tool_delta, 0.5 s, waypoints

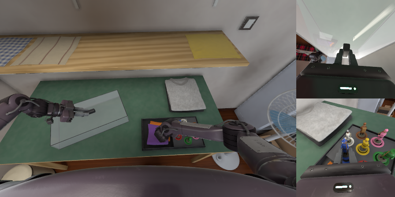R 203 768 324, 61 59 53, 65 0 -76, 18. L -357 605 330, 65 71 29, -41 1 91, 18. Base. Head 0 54. Camera 820, 0 82 58, 100 0 0

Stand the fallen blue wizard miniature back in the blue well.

R488500498500500500498 L499500499500500500482 B500500500 E501500
